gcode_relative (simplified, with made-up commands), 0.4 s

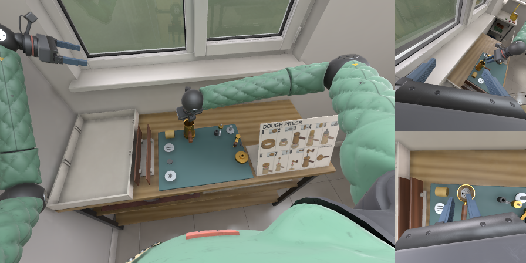R 712 -118 189, 43 6 -90, 15 -99 0, 29. L 867 252 484, 28 -81 -51, -95 -31 -2, 110. Camera 137 -21 850, 58 -15 -80, -25 -97 0

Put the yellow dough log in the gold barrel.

T1 G91 G1 X0.0 Y0.8 Z-0.8 A0.0 B-0.2 C0.1 S22.6
T2 G91 G1 X1.2 Y0.1 Z-0.8 A0.0 B0.0 C-0.1 S110.0
